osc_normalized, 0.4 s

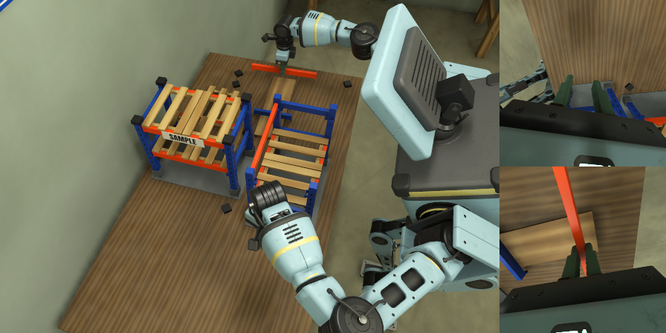R 639 -515 89, 0 0 -100, 4 -100 0, 11. L 476 300 233, 0 1 -100, 94 -35 0, 35. Base. Camera 353 724 1198, 20 -54 -82, -95 -30 -4

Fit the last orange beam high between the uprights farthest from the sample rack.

[-0.001, -0.001, 0.019, 0.000, 0.000, 0.000, 1.00, 0.000, 0.000, 0.000, 0.000, 0.000, 0.000, 0.37, 0.000, 0.000, 0.000]
